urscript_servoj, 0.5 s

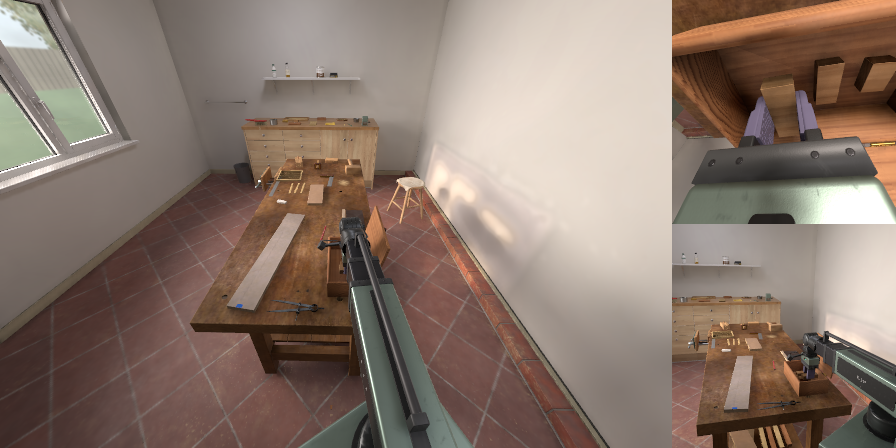R joints 22 60 60 0 -90 93, 534 -195 68, 0 0 -100, 90 -43 0, 29. Torso joints 641. Base. Camera 33 128 679, 72 -39 -57, -47 -88 0
servoj([0.3836, 0.060, 0.060, 0.0017, -1.5670, 1.6267])
rq_move(176)
set_torso([0.641])
set_base([0.000, 0.000, 0.0000])

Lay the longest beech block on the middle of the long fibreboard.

rq_move(200)
set_torso([0.693])
